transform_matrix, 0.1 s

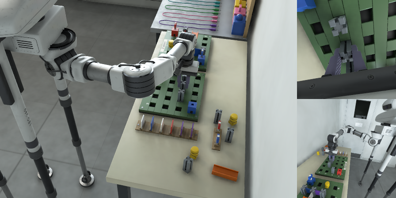R 675 210 882, 1 0 -100, -100 2 -1, 23. Base. Camera 760 -872 1807, -16 71 -69, 98 22 0
matrix: -0.016 -1.000 0.007 0.675 -1.000 0.016 0.004 0.210 -0.004 -0.007 -1.000 0.882; gripper: 0.023
base: 0.000 0.000 0.000

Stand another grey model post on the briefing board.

matrix: -0.016 -1.000 0.007 0.675 -1.000 0.016 0.003 0.210 -0.003 -0.007 -1.000 0.879; gripper: 0.000
